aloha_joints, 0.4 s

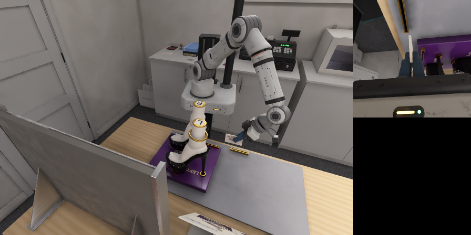R joints -40 41 100 -24 70 154, 463 226 97, -10 -58 -81, 99 -17 0, 3. Torso joints 594. Base. Camera 1154 132 702, -77 -22 -59, -26 96 -2
[-0.697, 0.718, 1.741, -0.421, 1.221, 2.690, 0.03, 0.594, 0.000, 0.000, 0.000]

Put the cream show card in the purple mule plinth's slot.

[-0.535, 0.587, 1.915, -0.487, 1.087, 2.602, 0.00, 0.594, 0.000, 0.000, 0.000]
